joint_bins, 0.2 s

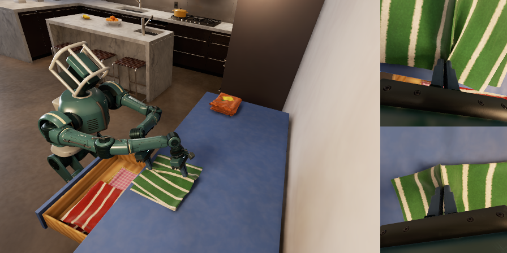R joints 95 4 -89 41 -101 77 38, 689 -71 904, 37 0 -93, 0 -100 0, 5. L joints 82 -1 -76 82 -121 99 77, 494 -80 872, 34 1 -94, 0 -100 -1, 4. Torso joints 271. Base. Camera 929 -836 1761, -25 78 -57, 93 37 10

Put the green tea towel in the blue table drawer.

128 128 128 128 128 128 128 16 128 128 128 128 128 129 128 7 128 128 128 128
